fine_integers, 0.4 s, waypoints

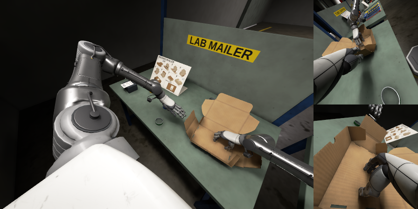R 632 -51 868, 1 1 -100, 18 98 1, 57, tips 13 14 134, 25 88 135, 6 87 135, -11 87 131. L 514 327 978, 1 -2 -100, -35 94 -2, 40, tips 30 -105 101, 29 -155 104, 5 -167 109, -19 -156 105. Base. Camera 111 58 1566, 51 48 -72, 69 -73 0
63196,-5054,86830,2822,31189,103,5696,1269,1445,13367,2500,8791,13528,636,8731,13529,-1135,8720,13139,51445,32679,97846,-5586,30795,-300,3985,3049,-10482,10089,2886,-15513,10429,479,-16662,10925,-1929,-15621,10521,0,0,0

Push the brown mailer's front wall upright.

62987,-5279,85673,2806,31271,9,5701,1282,1665,13432,2498,8929,13527,646,8775,13637,-1137,8706,13137,49381,31251,99791,-6765,30565,-615,3983,2997,-10495,10085,2885,-15524,10416,475,-16573,11026,-1926,-15622,10521,-6,1,-1
